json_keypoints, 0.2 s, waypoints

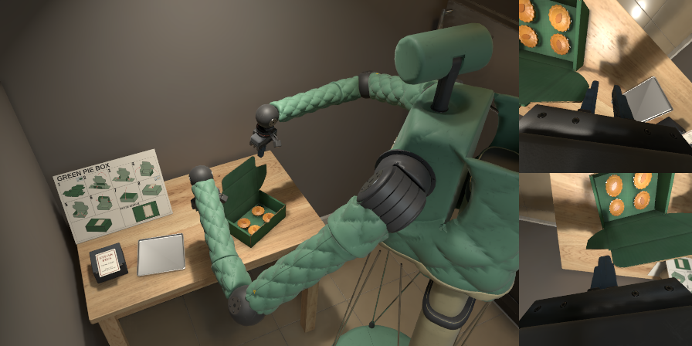R 713 -148 294, 19 -3 -98, 16 99 0, 0. L 762 156 177, -1 -5 -100, 15 99 -6, 25. Base. Camera -87 1062 1466, 42 -62 -66, -85 -53 -3
{"right": {"points": [690.4, -144.0, 411.3, 711.4, -157.6, 293.5, 714.6, -137.8, 293.5]}, "left": {"points": [763.5, 162.3, 297.1, 765.5, 178.2, 176.0, 758.5, 133.3, 178.6]}, "base": [0.0, 0.0, 0.000]}

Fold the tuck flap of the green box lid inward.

{"right": {"points": [715.8, -104.8, 434.2, 735.0, -118.7, 316.1, 738.2, -98.9, 316.0]}, "left": {"points": [789.9, 181.4, 306.0, 790.7, 185.8, 185.4, 786.9, 161.6, 187.0]}}
